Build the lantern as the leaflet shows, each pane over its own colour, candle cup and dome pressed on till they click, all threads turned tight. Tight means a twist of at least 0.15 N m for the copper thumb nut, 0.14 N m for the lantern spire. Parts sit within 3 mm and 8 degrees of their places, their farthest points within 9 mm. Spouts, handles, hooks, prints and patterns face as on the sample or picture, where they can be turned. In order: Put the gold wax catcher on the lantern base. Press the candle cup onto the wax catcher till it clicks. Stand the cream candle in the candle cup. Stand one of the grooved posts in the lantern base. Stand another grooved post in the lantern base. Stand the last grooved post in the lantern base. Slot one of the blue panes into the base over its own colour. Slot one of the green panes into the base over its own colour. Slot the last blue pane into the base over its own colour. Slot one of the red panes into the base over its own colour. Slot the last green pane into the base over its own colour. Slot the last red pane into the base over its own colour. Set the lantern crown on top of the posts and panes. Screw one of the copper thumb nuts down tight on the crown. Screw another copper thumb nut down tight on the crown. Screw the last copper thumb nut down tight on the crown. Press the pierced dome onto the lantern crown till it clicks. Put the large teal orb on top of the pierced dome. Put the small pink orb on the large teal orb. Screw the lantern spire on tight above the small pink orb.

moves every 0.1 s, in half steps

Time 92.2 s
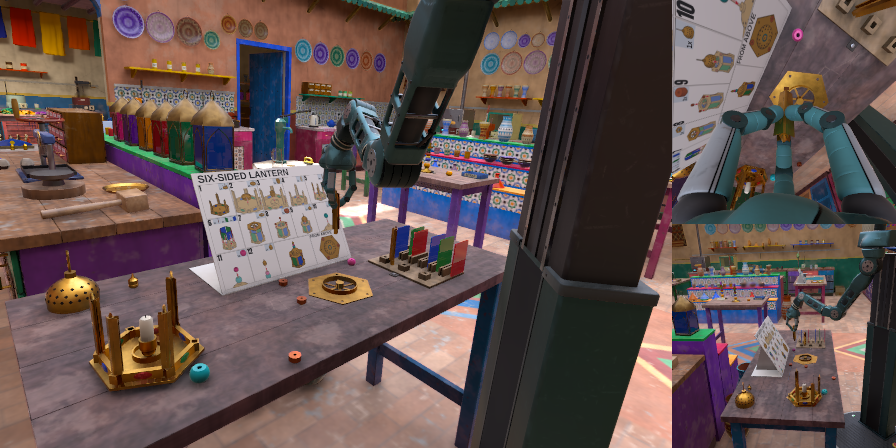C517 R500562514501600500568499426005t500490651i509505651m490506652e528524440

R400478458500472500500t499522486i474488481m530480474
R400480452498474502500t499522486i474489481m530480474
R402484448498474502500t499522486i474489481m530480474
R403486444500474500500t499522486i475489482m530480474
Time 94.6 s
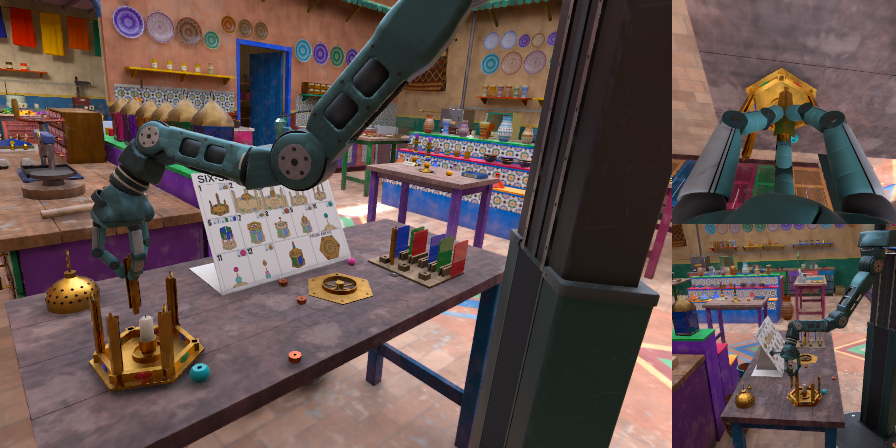C517 R408578419502600499594499533005t500490651i509505651m490506652e488520409

R493530486t498521487i476491484m531479473
R502518500498498502500t498521486i476491484m531479472
Rt498521486i476491484m531479472
R502500502t498521486i476491484m531479472
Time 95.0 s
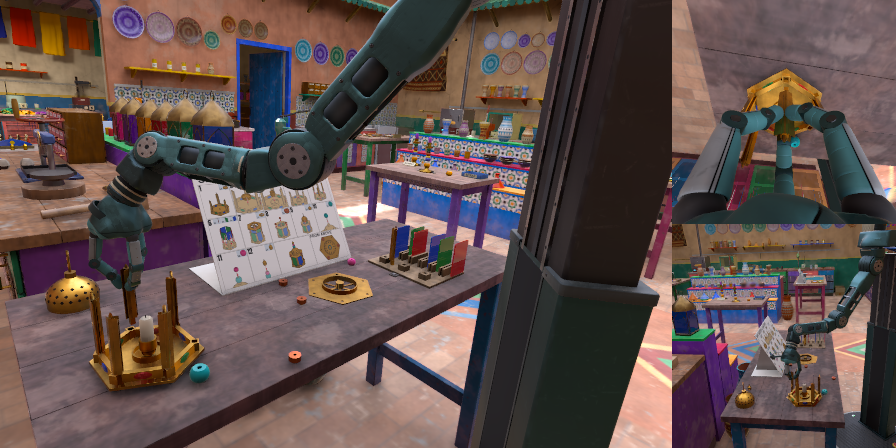C517 R408581418501600499594500535005t500490651i509505651m490506652e488519409

Rt498521487i476492485m531479473
Rt498521487i476492485m531479473
Rt498521487i476492485m531479472
R498502502t498521487i476492485m531479472
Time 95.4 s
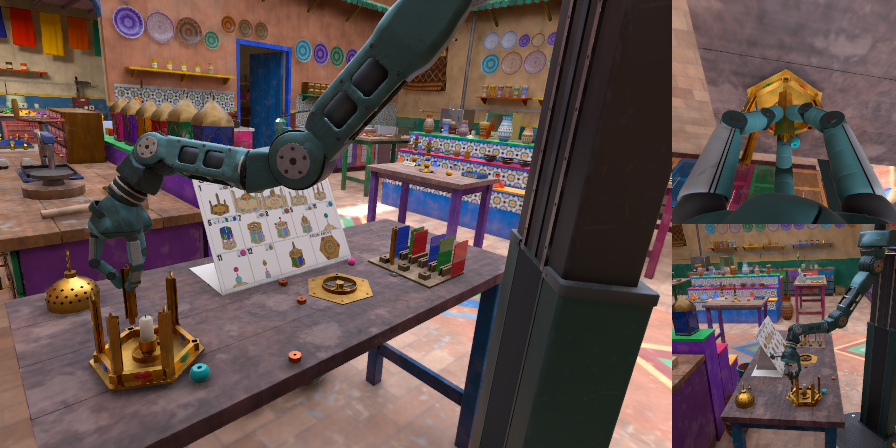C517 R408581419501600498594500535005t500490651i509505651m490506652e488519409

R494506506498498500500t498521487i476492485m531479472
R490508510t498521487i476492485m531479472
R489512513498500498500t498521487i476492485m531479472
R490512508498500500500t498521487i476492485m531479472
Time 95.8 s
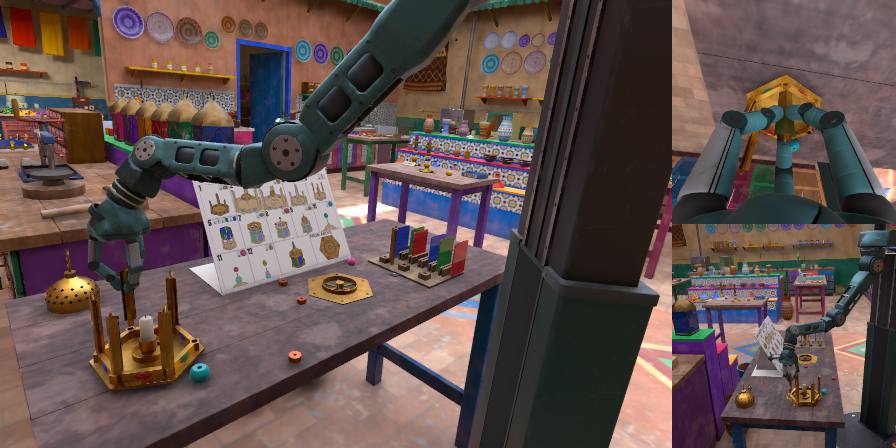C517 R406584421502600497593500536005t500490651i509505651m490506652e485517410

R496510504498500500500t498521487i476492485m531479472
R500510500t498521487i477492485m531479472
R500508498t498521487i477493485m531479472
R502510498t498521487i477493485m531479472
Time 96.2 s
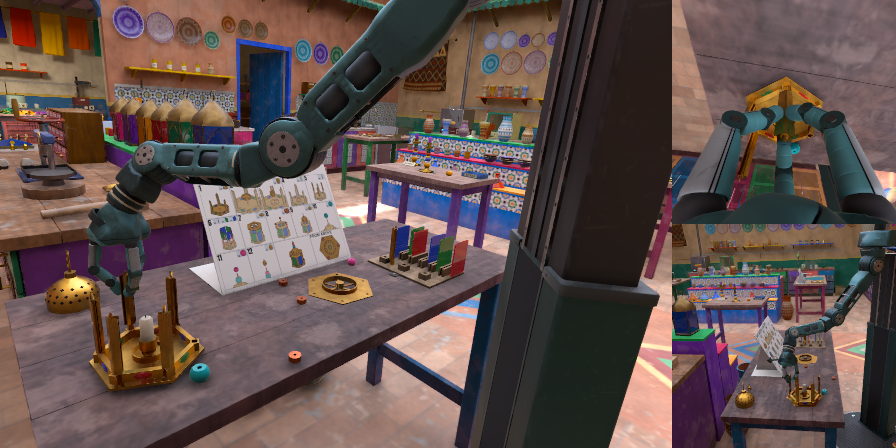C517 R406586421501600496593500536005t500490651i509505651m490506652e484516411

R500508500t498521487i477493485m531479472
R502510500t498521487i477493486m531479472
Rt498521487i477493486m531478472
R502508500t498521487i477493486m531478472
Rt498521487i477493486m531478472
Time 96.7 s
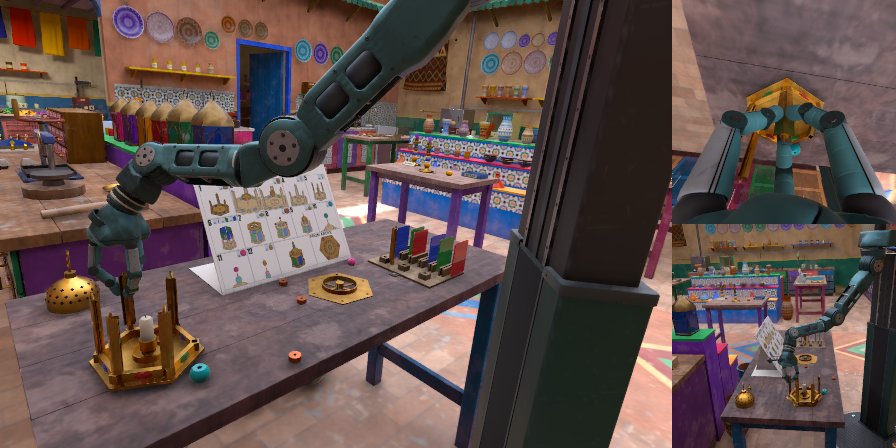C517 R406586421501600496593501536005t500490651i509505651m490506652e483515411

Rt498521487i477493486m531478471
R502510500t497521487i477494486m531478471
R504516500t497521487i477494486m531478471
R504520500t497521487i477494486m531478471
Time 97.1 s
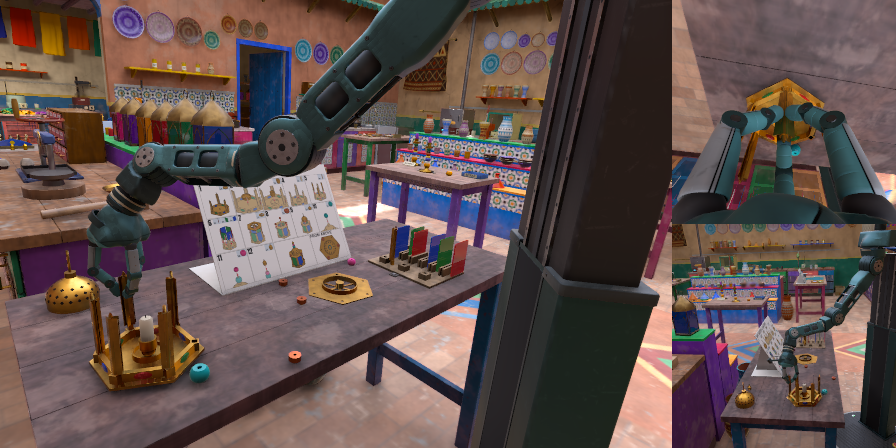C517 R405587421501600496593501536005t500490651i509505651m490506652e483515411

R504524500t497521487i477494486m531478471
R504530500t497521487i478494487m531478472
R504532500t497521487i478494487m531478472
R506532500t500522486i474485479m530483476
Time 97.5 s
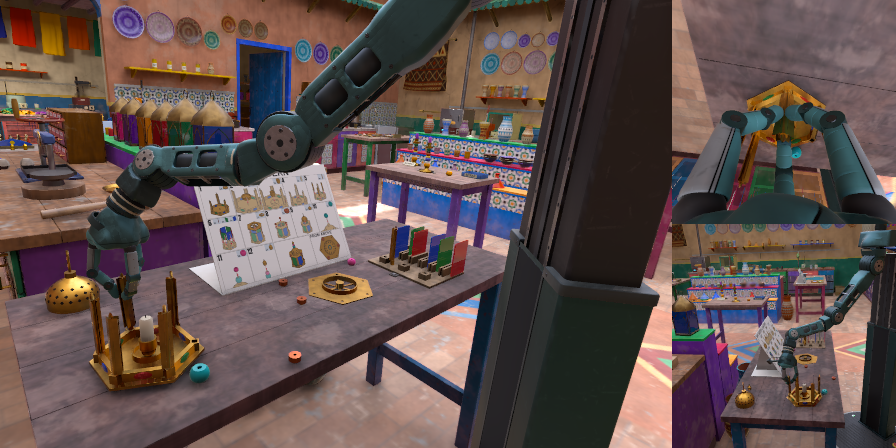C517 R405588421500600496593502536005t500490651i509505650m490506651e482514412

hold
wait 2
R510532500t500526482i470483474m535480470
R510534500t500527481i469482472m536479468
R510536500
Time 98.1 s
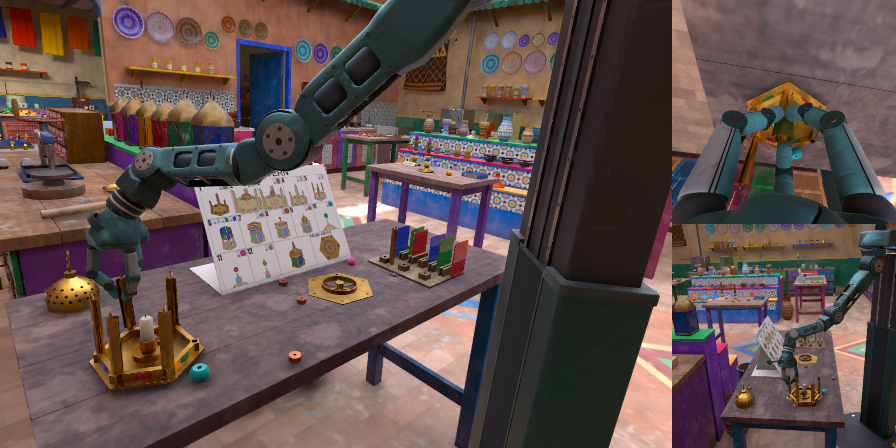C517 R405588421500600496593502536004t500491650i508505649m489506651e481513412

R510538500t500527481
hold
hold
hold
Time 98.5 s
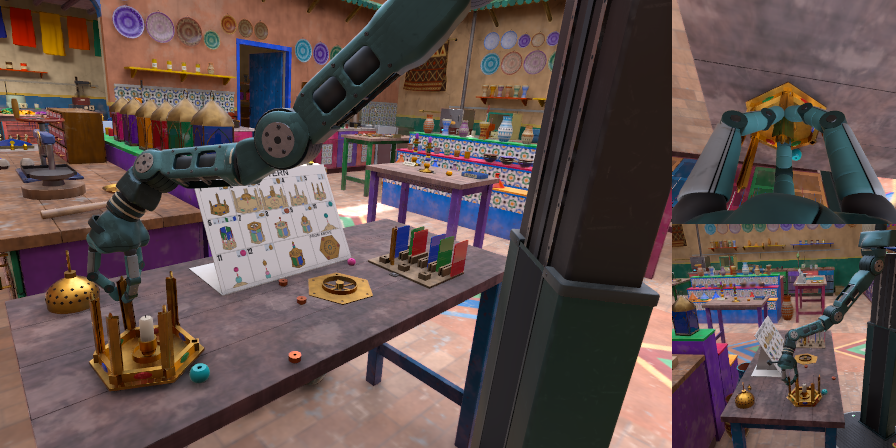C517 R405589421500600496593501536004t500491650i508505649m489506651e481513412

R510532498
R510536498
R510538498
R510538500
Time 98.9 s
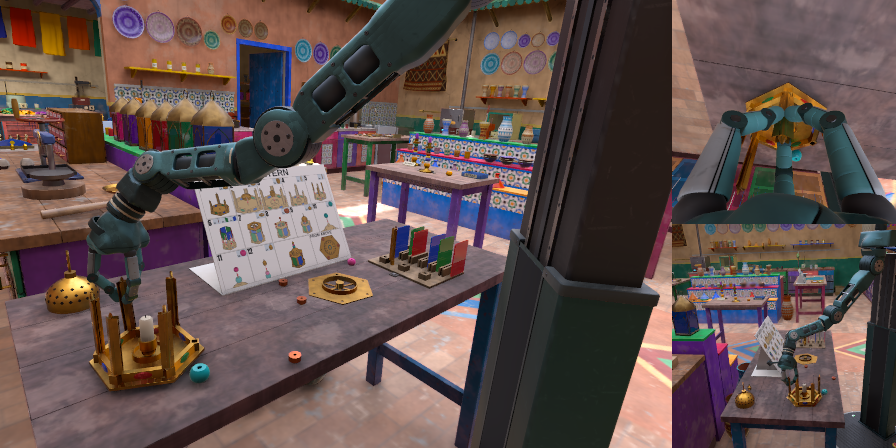C517 R405590421500600496593502536004t500491650i508505649m489506651e480512412

hold
hold
R510530498
R510524498
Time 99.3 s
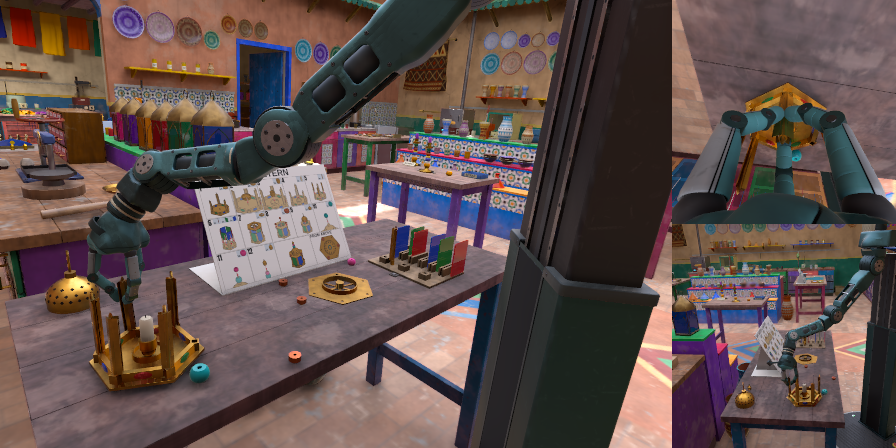C517 R405590421500600496593501536004t500491650i508505649m489506651e480512412

R510516498
R510508498
R508502498
R506498498
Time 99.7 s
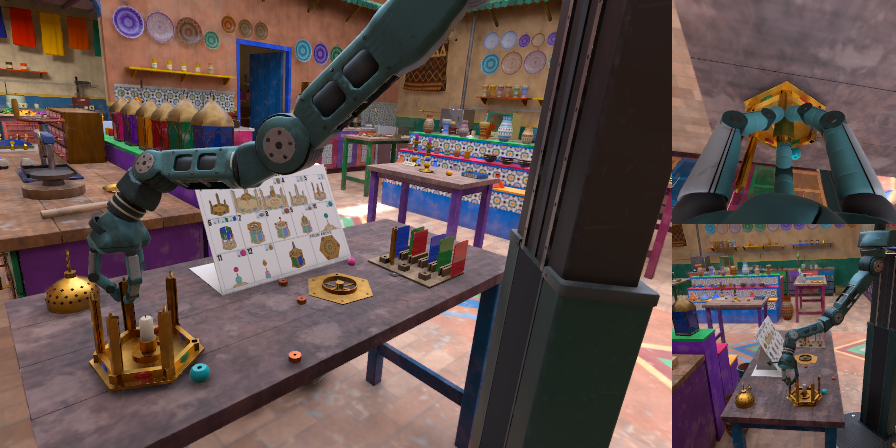C517 R405590421501600496593500536004t500491650i508505649m489506651e482514412

Ri469482472m537479467
R504498500
R502498500
hold
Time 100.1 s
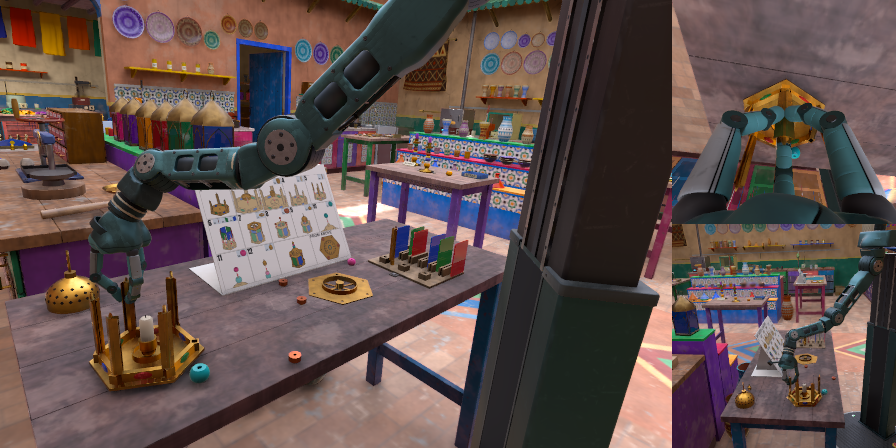C517 R406589421501600496593500536004t500491650i508505650m489506652e483515411

Rt500521487i475486480m530483477
Rt500507496i491495494m511493494
Rt500499500i501500500m500500501
R500498500t500499500m499500500
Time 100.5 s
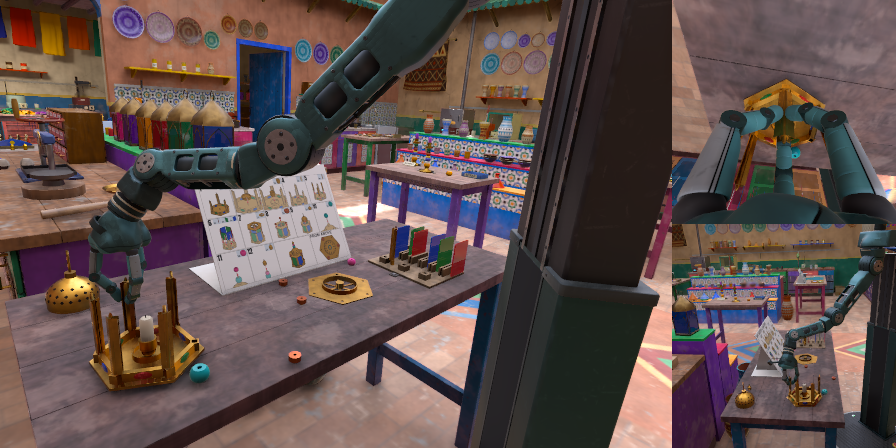C517 R406589421501600496593500536008t500489651i510506650m488507653e483515411

Rt500499499i501501499m499501499
Rt500499499i501501499m499501499
Rt500494500i505503500m496503499
Rt500489501i508505502m493504500
hold
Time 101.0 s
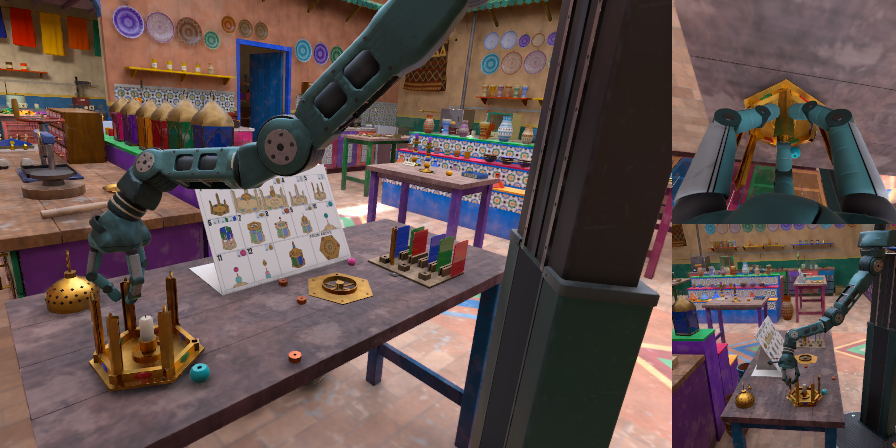C517 R406589421501600496593500536019t500483651i515508650m483510652e483515411

Rt500495501i505503502
Rt500498501m499501500
R500500500
R500498500
R500488500
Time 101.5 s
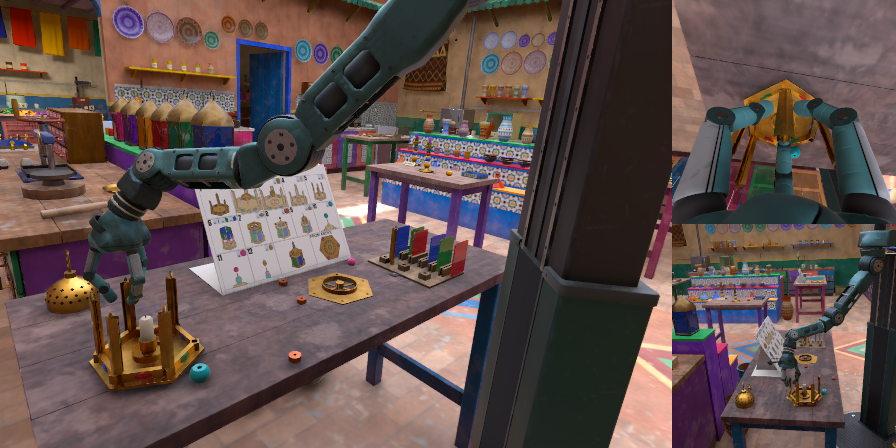C517 R406589421501600496593500536029t500477652i519511652m480512652e483515411

R500476500
R500456500
R502442500
R502448500
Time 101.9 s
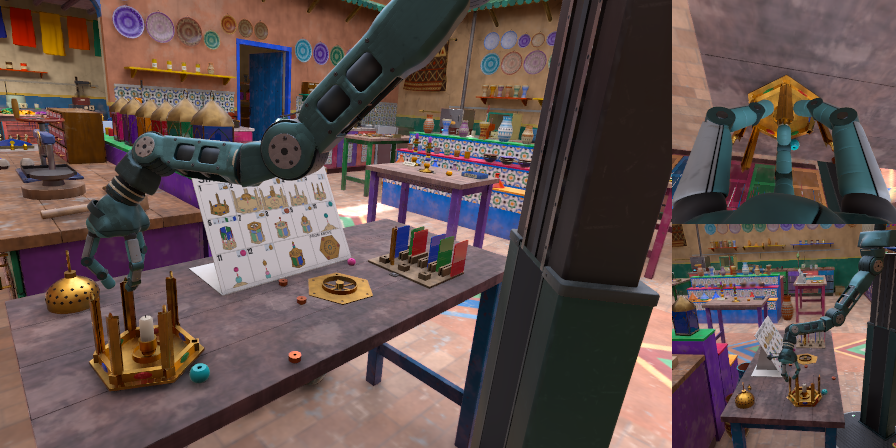C517 R406580421501600496593500536029t500477652i519511652m480512652e485517411

R500464500
R500482500
hold
hold
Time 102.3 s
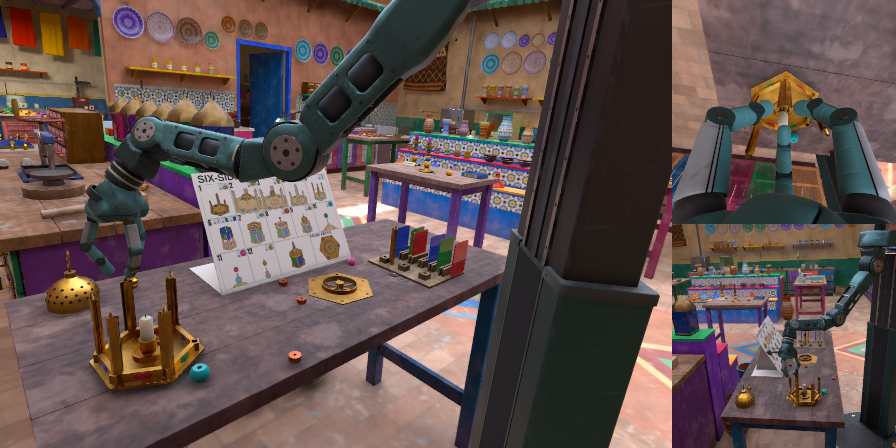C517 R406575421501600496593500536029t500477652i519511652m480512652e485517411

hold
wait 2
R500496500500494500500t500499500i502501500m499501500
R500492500500488502500
R500482500502480504500
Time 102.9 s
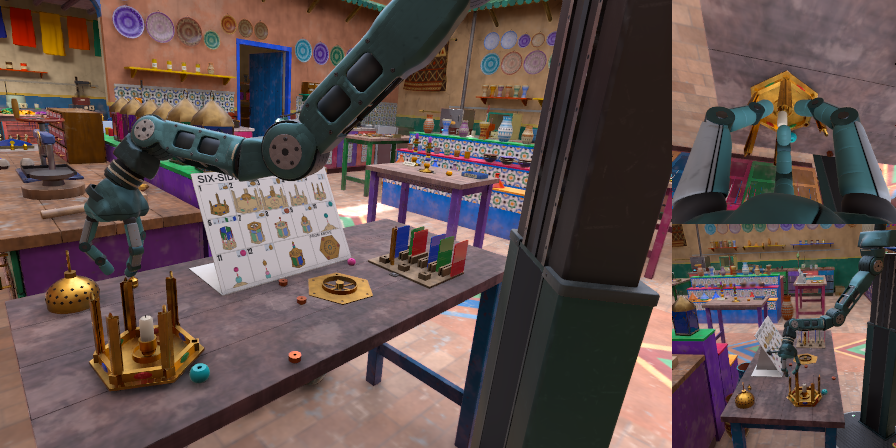C517 R406575421501600496592501540031t500476652i520512652m479512652e485517411

R500476500502472506500
R500472502502468508500
R500470504502464508500
R498470506502462506500
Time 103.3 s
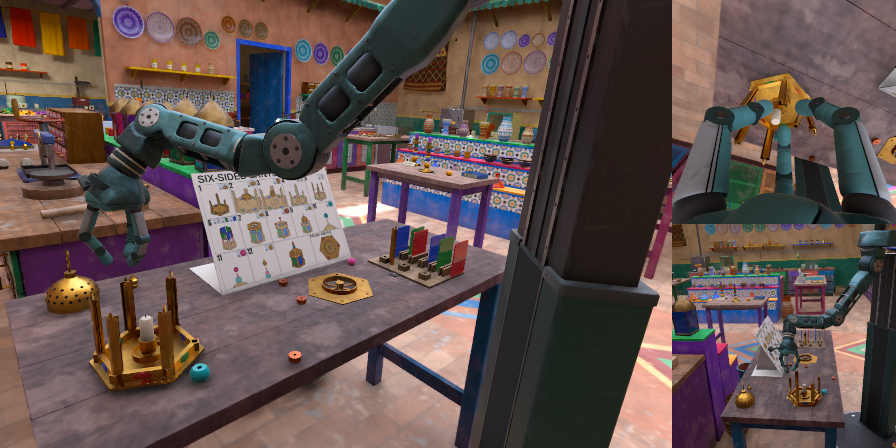C517 R406569421496600498580504560032t500476652i521512652m479512652e485516412

R496472510502462506500
R495478514502462506500
R495480516504462506500
R495484516506464506500
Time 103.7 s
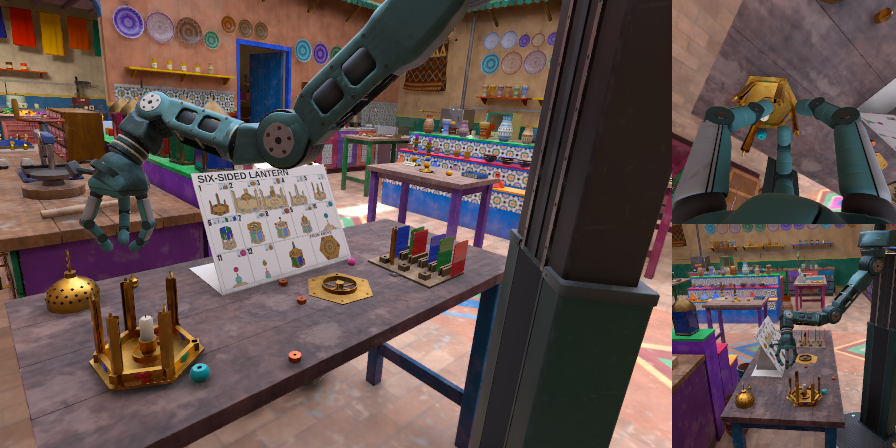C517 R405564424492600499560505580032t500476652i521512652m479512652e482512416

R495486518506464506500
R493488520506464504500
R491488524508462506500
R491492526508462506500
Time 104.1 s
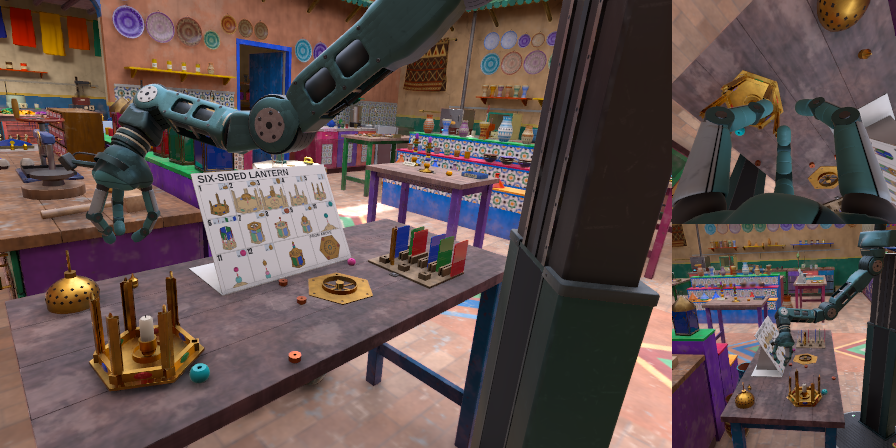C517 R403561428488599502536503593032t500476652i521512652m479512652e478507419

R491494528508464504500
R491492528506464504500
R493492528506462506500
R493494530508462506500
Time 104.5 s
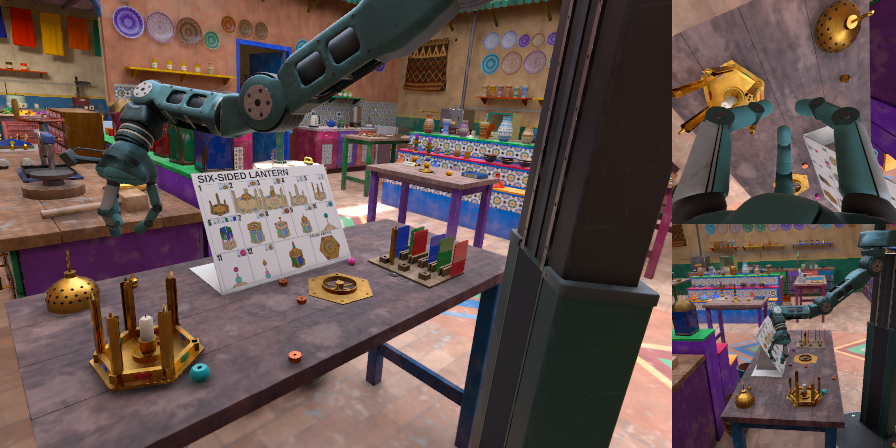C517 R401560434483599503509499600032t500476652i521512652m479512652e473499424

R495494530510464506500
R497492530512464505500
R497494530514466505500
R497494530516466505500
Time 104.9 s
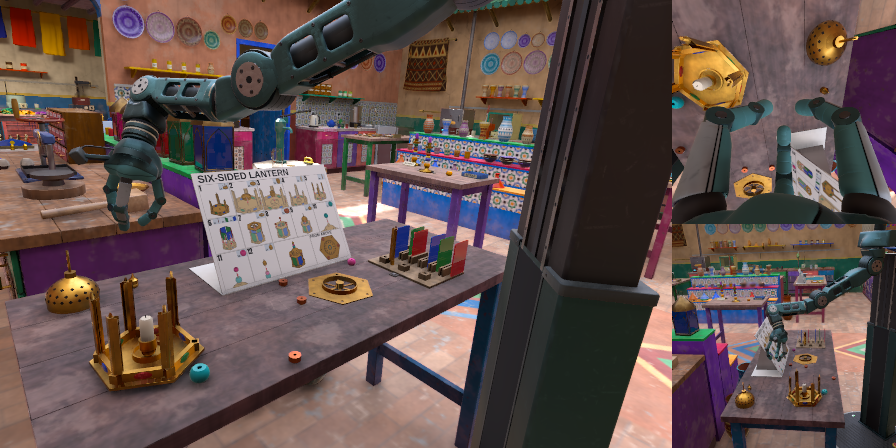C517 R400558441478597506483490598032t500476652i521512652m479512652e469490427

R499496530516466505500
R501496530516466505500
R503496530516466507500
R505496530516466507500
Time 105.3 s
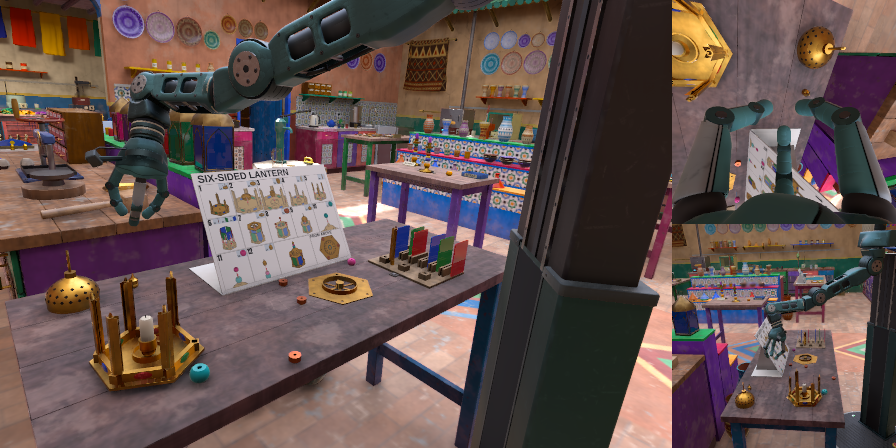C517 R400557448471595511460477589032t500476652i521512652m479512652e469488429

R505498530516466505500
R505496530516466505500
R507498530516466503500
R509500530516466499500
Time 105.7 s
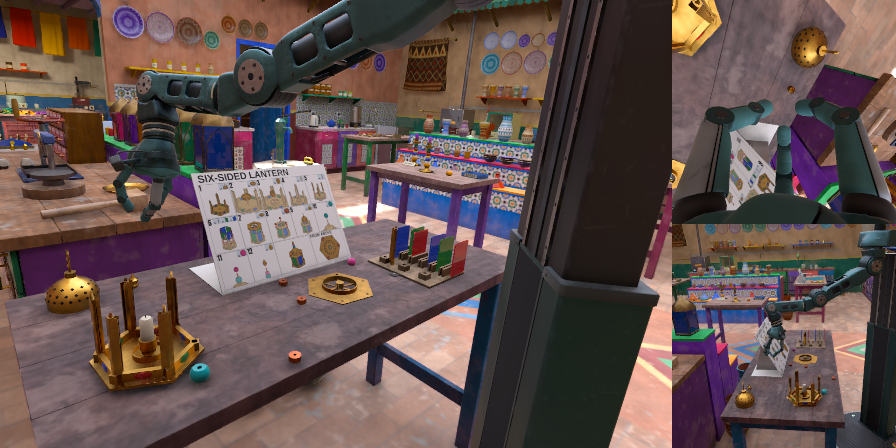C517 R401557453465593514442467575032t500476652i521512652m479512652e470490430

R509498530516466495500
R511498530516466493500
R511498530516466491500
R513500527518466491500
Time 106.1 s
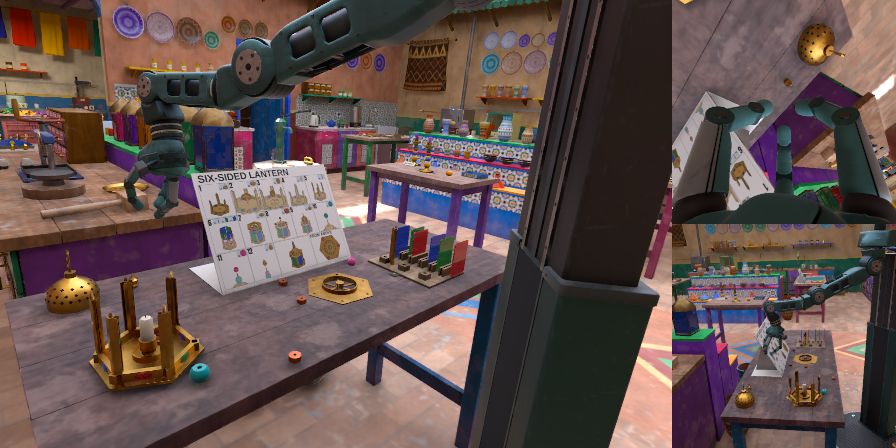C517 R404557461464592515423462551032t500476652i521512652m479512652e468485431

R515498527518466493500
R517502525516466493500
R519502525516468493500
R519502525516468491500
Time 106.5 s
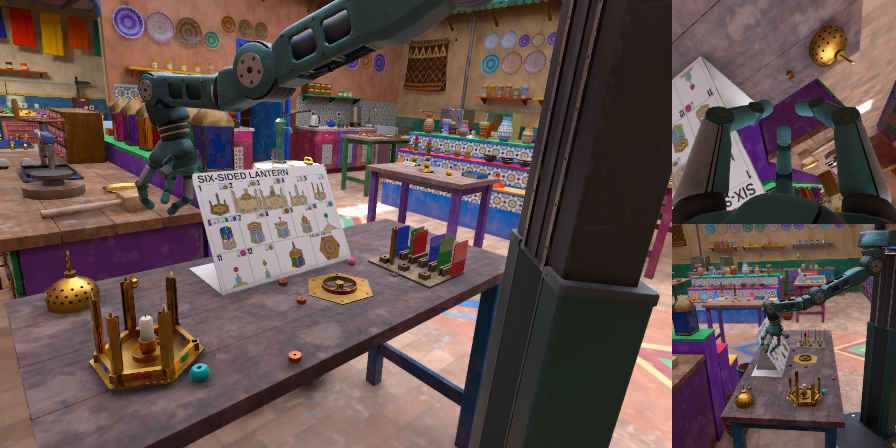C517 R407557466465592517411461525032t500476652i521512652m479512652e470489431

R519504525512466489500
R519502525509466488500
R521502523507466486500
R521502521505466484500
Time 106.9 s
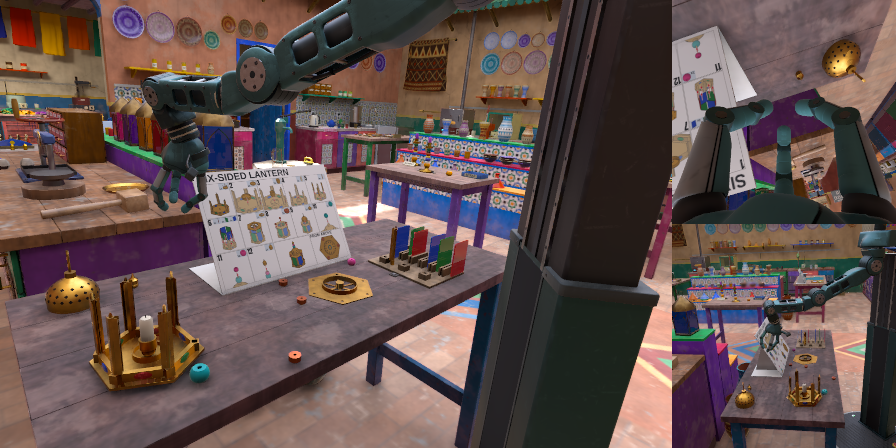C517 R412557472469594515405469499032t500476652i521512652m479512652e470489432

R521502521505466484500
R523504519507466486500
R523504517507466486500
R525504517505466484500
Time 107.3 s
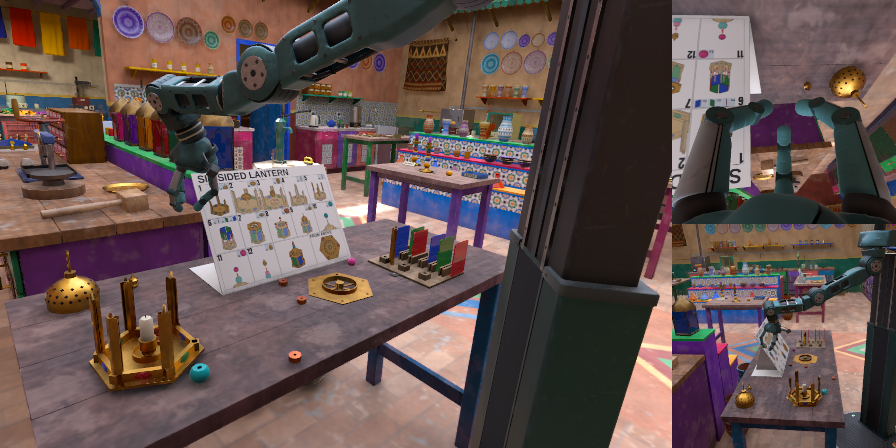C517 R417558476476596512406480473032t500476652i521512652m479512652e471489432

R525504517505464484500
R527506515505464486500
R527506515506464490500
R529506515504464490500
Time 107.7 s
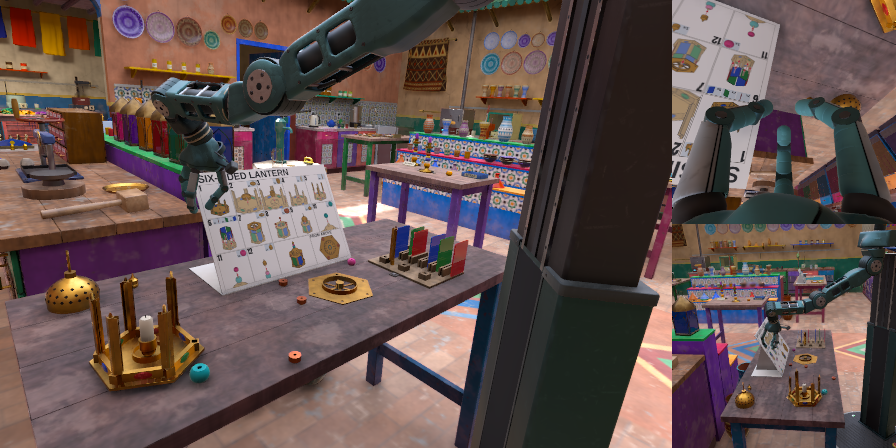C517 R422559479483598510415491448032t500476652i521512652m479512652e474495432

R529508513504464492500
R529508511502464492500
R528508509502462492500
R528506509502462492500
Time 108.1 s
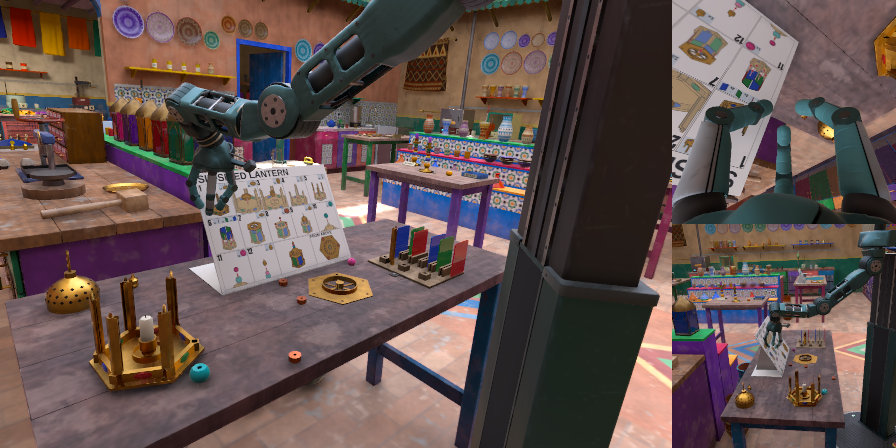C517 R428561481487599508432497427032t500476652i521512652m479512652e480504430

R530508509502464492500
R530508507502464492500
R530508507502462492500
R530510505502462492500
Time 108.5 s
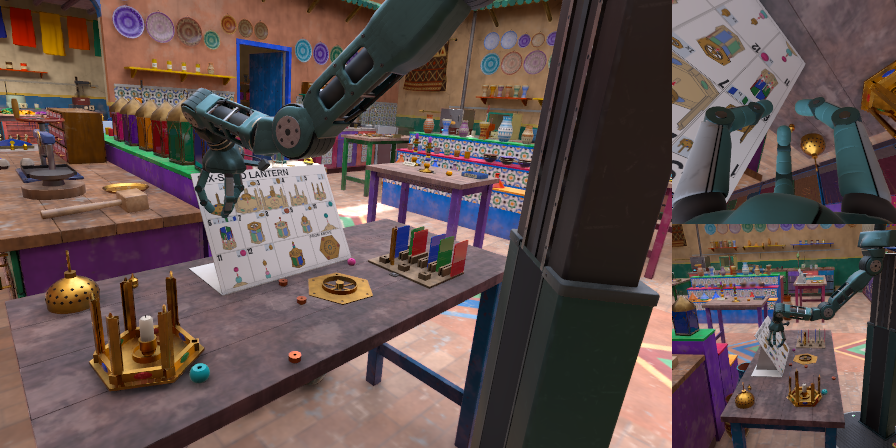C517 R435562483491599506454501411032t500476652i521512652m479512652e487512428

R532510505502462494500
R530510503502462494500
R530508503500462496500
R530508501500462496500
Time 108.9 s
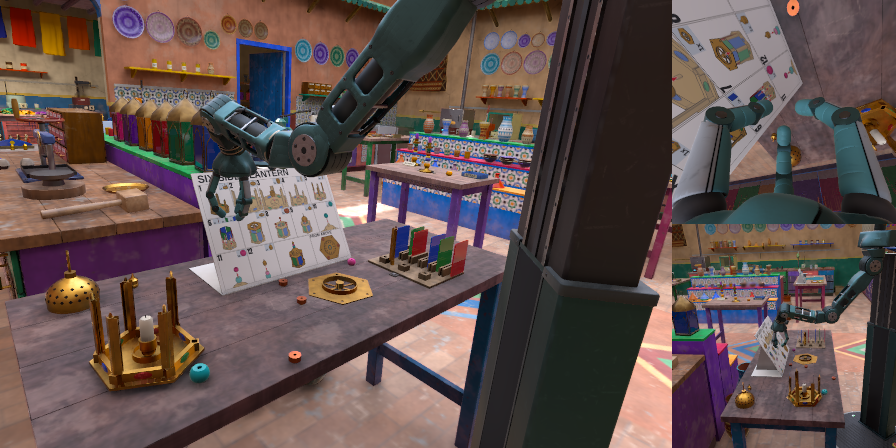C517 R442564484494600504481503402032t500476652i521512652m479512652e495518426

R532510501500462496500
R530510499500462496500
R530510499498462496500
R530510499498462498500
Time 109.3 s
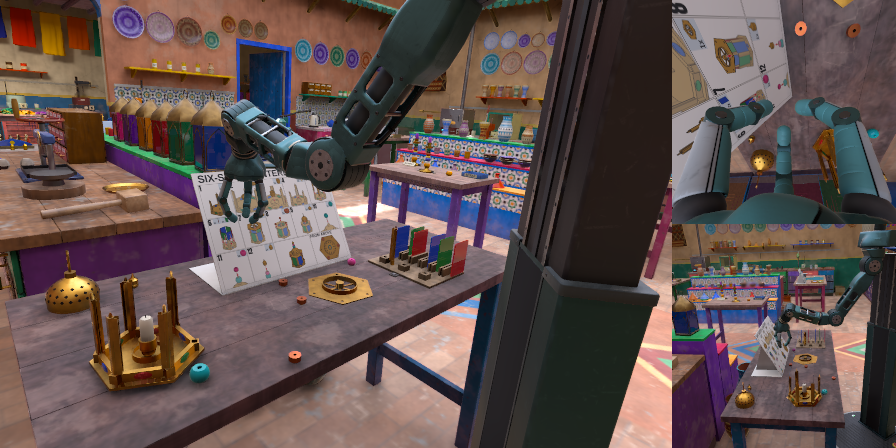C517 R448566484496600502509503400032t500476652i521512652m479512652e502524424

R532510499500462498500
R532510497500462496500
R532510497498462496500
R530510499498464496500
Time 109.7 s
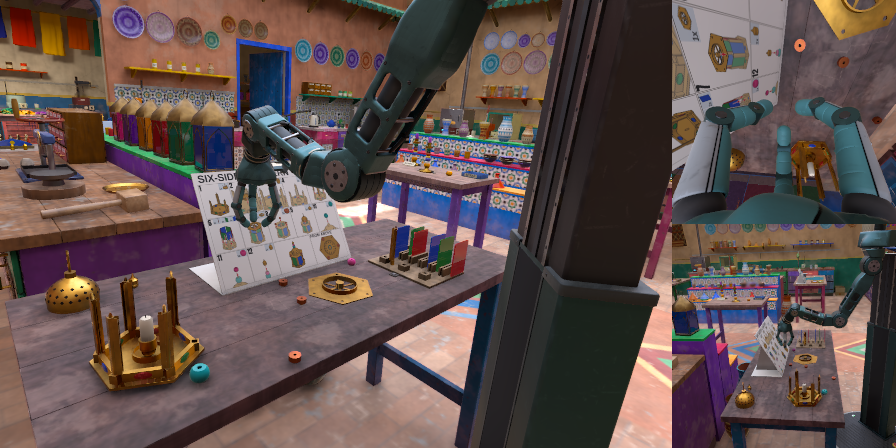C517 R455569483498600501536501407032t500476652i521512652m479512652e509527423

R526510499500468496500
R518506499500478498500
R512504499500486500500
R506502500500492500500
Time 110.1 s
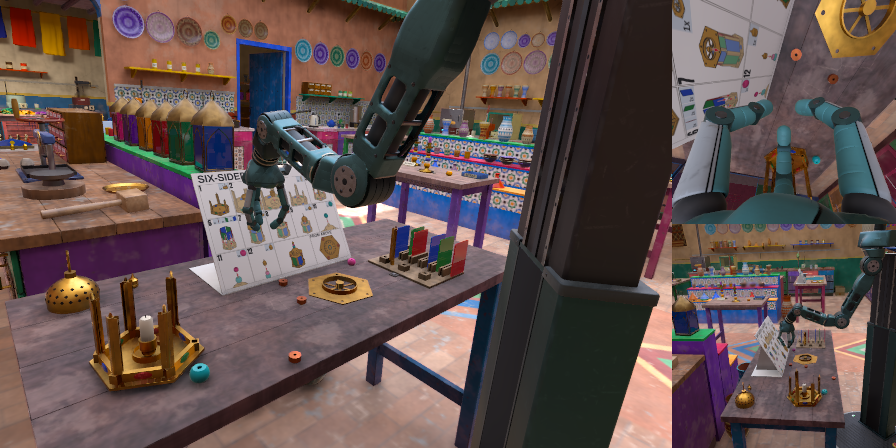C517 R459570483500600500552501415032t500476652i521512652m479512652e513529422

hold
hold
hold
hold
B495500500
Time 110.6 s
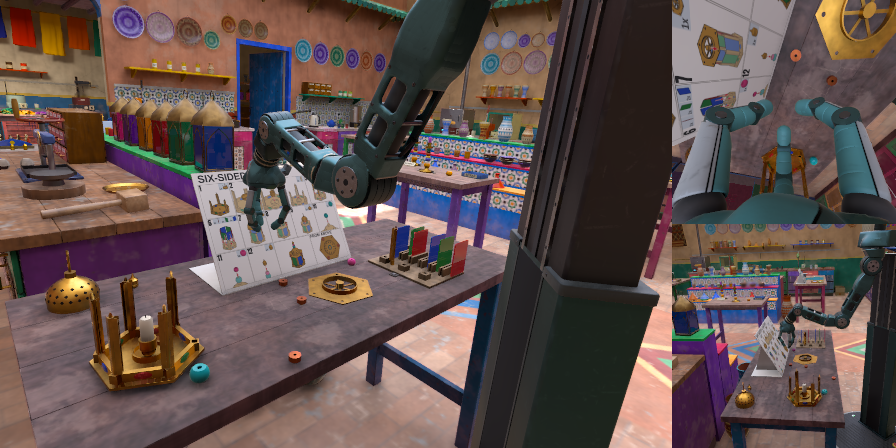C517 R459570483500600500554500416032t500476652i521512652m479512652e513529422

B483500500
B467500497
B457501490
B457501487
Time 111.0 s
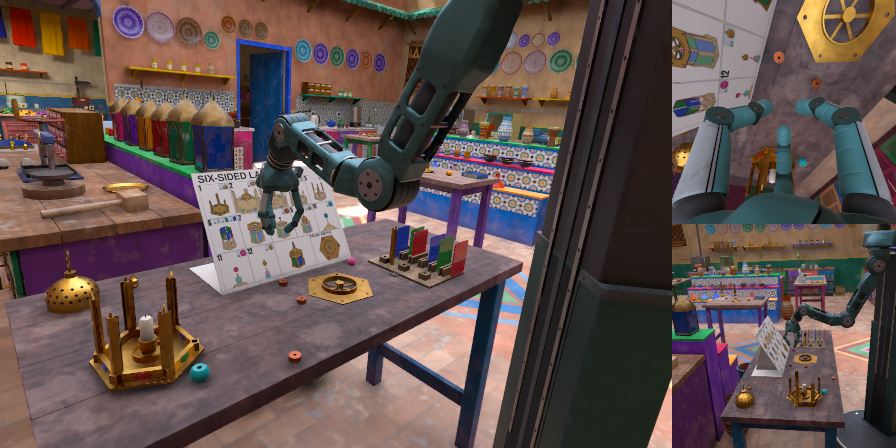C517 R471570479500600500555500417032t500476652i521512652m479512652e524529419

B467501489
B484501490
B497501486
B502501480
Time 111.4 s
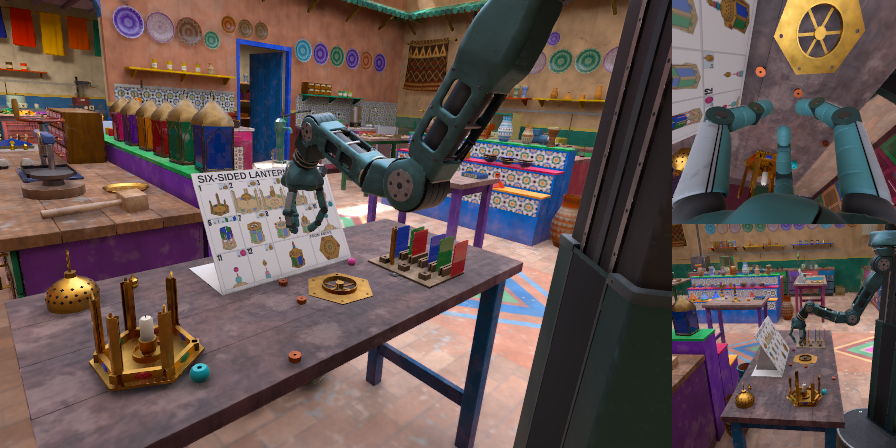C517 R481570482499600500552501415032t500476652i521512652m479512652e534529419

B501501470
R506498502 B500501456
R514494501 B499501444
R510496501 B499501434
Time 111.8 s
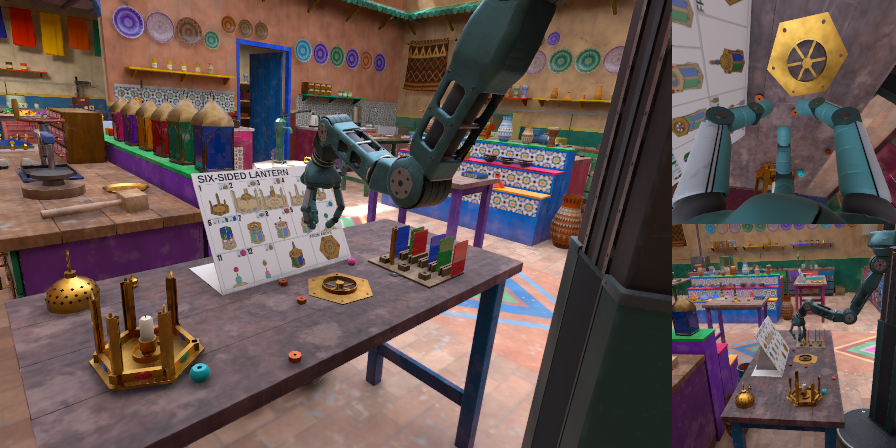C517 R495570495500600500540501408032t500476652i521512652m479512652e537529425

R500500500500502500500 B499501428
B500501425
R496502501 B500501425
B500501427
